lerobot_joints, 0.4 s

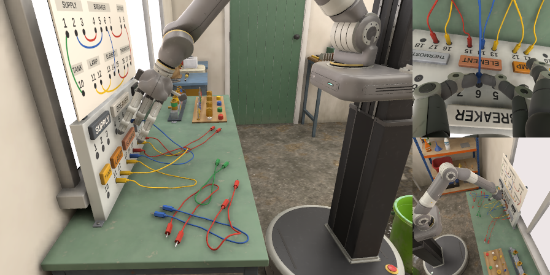R joints -17 43 -9 93 -15 16 -71, 792 96 179, 54 -4 -84, 2 100 -3, 5, tips 0 -19 159, 30 94 176, 0 9 164, -30 94 176. Torso joints 819. Camera 623 925 479, -5 -91 -41, -100 7 -4
{"j1.pos": -17.0, "j2.pos": 42.6, "j3.pos": -9.0, "j4.pos": 93.2, "j5.pos": -15.1, "j6.pos": 15.6, "j7.pos": -71.1, "grip.pos": 3, "thumb_x.pos": 0.0, "thumb_y.pos": -19.4, "thumb_z.pos": 158.6, "index_x.pos": 30.3, "index_y.pos": 94.1, "index_z.pos": 175.9, "middle_x.pos": 0.0, "middle_y.pos": 8.5, "middle_z.pos": 164.0, "ring_x.pos": -30.3, "ring_y.pos": 94.4, "ring_z.pos": 176.4, "t1.pos": 818.7}

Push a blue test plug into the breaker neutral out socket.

{"j1.pos": -14.9, "j2.pos": 43.3, "j3.pos": -7.1, "j4.pos": 91.6, "j5.pos": -15.4, "j6.pos": 16.0, "j7.pos": -73.0, "grip.pos": 0, "thumb_x.pos": 0.0, "thumb_y.pos": 2.3, "thumb_z.pos": 144.6, "index_x.pos": 30.3, "index_y.pos": 94.1, "index_z.pos": 175.9, "middle_x.pos": 0.0, "middle_y.pos": -26.8, "middle_z.pos": 134.5, "ring_x.pos": -30.3, "ring_y.pos": 94.1, "ring_z.pos": 176.5, "t1.pos": 818.7}
